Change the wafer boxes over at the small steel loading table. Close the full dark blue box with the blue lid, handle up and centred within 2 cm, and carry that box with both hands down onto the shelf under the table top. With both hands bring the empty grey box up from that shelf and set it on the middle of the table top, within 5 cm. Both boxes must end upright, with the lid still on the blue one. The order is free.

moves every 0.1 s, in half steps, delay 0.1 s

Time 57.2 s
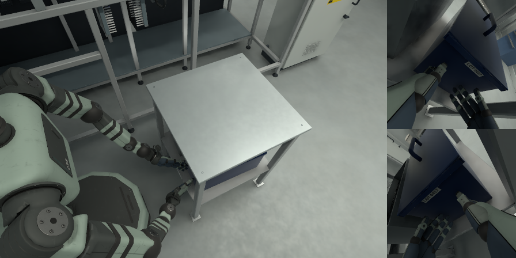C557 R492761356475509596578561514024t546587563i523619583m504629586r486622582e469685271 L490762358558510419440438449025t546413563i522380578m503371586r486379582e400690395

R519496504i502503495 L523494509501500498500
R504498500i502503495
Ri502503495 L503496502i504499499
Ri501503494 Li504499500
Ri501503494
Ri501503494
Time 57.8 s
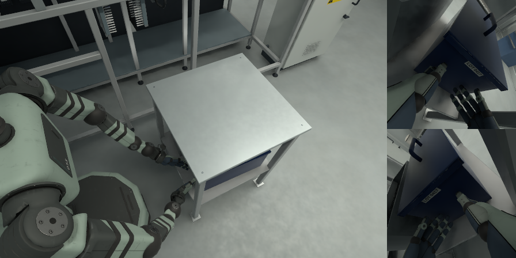C557 R496761356476510596578561514025t546587563i523620582m504629586r486622582e469685274 L494762360558510419440438449025t546413563i523380579m503371586r486379582e404689392

R498498499i501503494 L500494500502502497500i504499500
R488496493i501503493 L479484504514504497500
R477490484 L450472505527508498500
R462486477500496500500i499500498 L423462512540510499500i499500501e438470591
R455482478498494499500i499499503 L414454516548512498500i496501501e435462589
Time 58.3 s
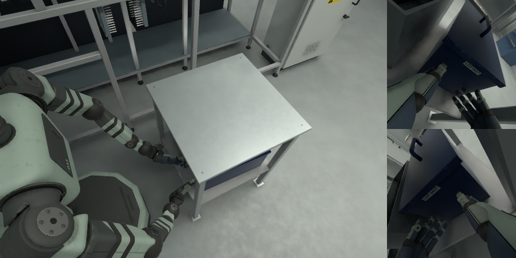C557 R494760355476510597578561513026t546587563i524623577m504629586r486622582e470684271 L489759360556518419439444444026t546413563i527379580m503371586r486379582e400688400

R455480485498494499500i499498505 L421450527554514500500e446454579
R457478493500494500500i499498503 L439452536558514500500i498501501e461452565
R460478501500494500500i499498502 L462456547558514500500i499500500e476454551
R462480510500494500500 L477460554558514500500e484456542
R465480516501492498500 L486462559558514500500e490460536
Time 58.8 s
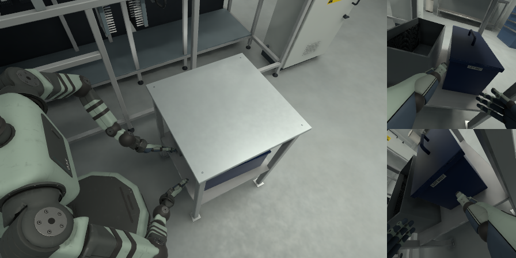C557 R482755352471511595578561517025t546587563i523621581m504629586r486622582e475680265 L471748369548556433432476431025t546413563i523380581m503371586r486379582e387676419

R465480516500492500500 L487466560558514500500e492466530
R469480517498494499500 L491472562558514500500e494472522
R474480517498494499500 L495478562558514500500e495478516
R475482518500494500500 L497484563558514500500
R480484518500494500500 L500488563561514499500
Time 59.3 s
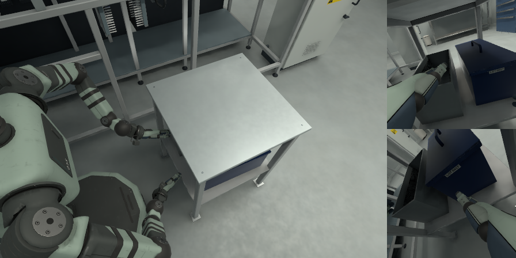C557 R474750357465512593577560521025t546587563i522620581m504629586r486622582e477678265 L468741387541585466423512437025t546413563i522380581m503371586r486379582e385667427

R483484518500494500500 L502494564559514498500
R484486516500494500500 L503498562557512499500
R486488512498494499500 L502498555548510501500
R489490510 L501498540539508500500
R494494506 L500498523523504500500
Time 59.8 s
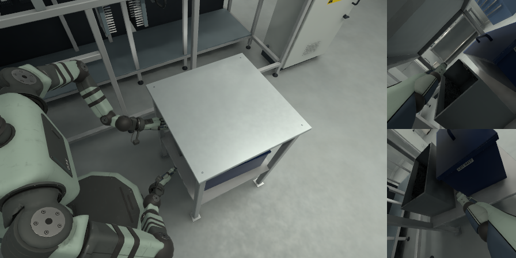C557 R469746361460512591576560525025t546587563i522620581m504629586r486622582e479676268 L468740405540591508417539461025t546413563i522380581m503371586r486379582e387666427

hold
hold
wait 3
L502500497
R501500498
L501500498
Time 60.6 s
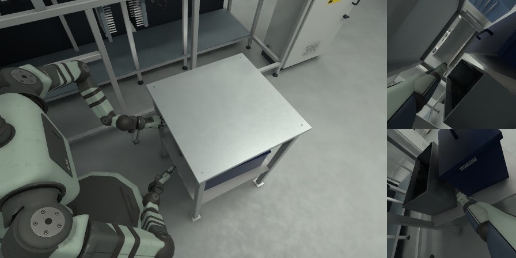C557 R468745362460513591576560525025t546587563i522620581m504629586r486622582e479676268 L468740408540590517416543467025t546413563i522380581m503371586r486379582e388666427

hold
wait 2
Lt504502501i500502502m500501500
Lt517518511i498509510m500507506r500502502
Lt517543527i497517516m500516513r501510509
Lt497566537i496524518m500526516r503519515
